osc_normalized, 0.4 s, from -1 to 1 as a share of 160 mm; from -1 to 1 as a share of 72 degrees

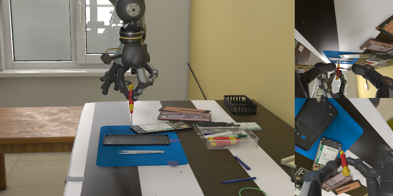R 330 96 799, 1 13 -99, -73 68 9, 5, tips 0 -12 144, 23 78 145, 0 11 146, -23 78 145. L 348 270 788, 0 -71 -71, 100 0 0, 29, tips 0 24 129, 23 -102 129, 0 -23 131, -23 -103 129. Base. Camera 321 -1054 1051, 4 97 -22, 100 -4 0

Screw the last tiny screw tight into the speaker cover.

[0.007, -0.006, 0.001, 0.006, -0.005, -0.631, 1.00, 0.000, 0.000, 0.000, 0.000, 0.000, 0.000, 0.000, 0.000, 0.000, 0.000, 0.000, 0.000, 0.000, 0.000, 0.000, 0.000, 0.000, 0.000, 0.54, 0.000, 0.000, 0.000, 0.000, 0.000, 0.000, 0.000, 0.000, 0.000, 0.000, 0.000, 0.000, 0.000, 0.000, 0.000]
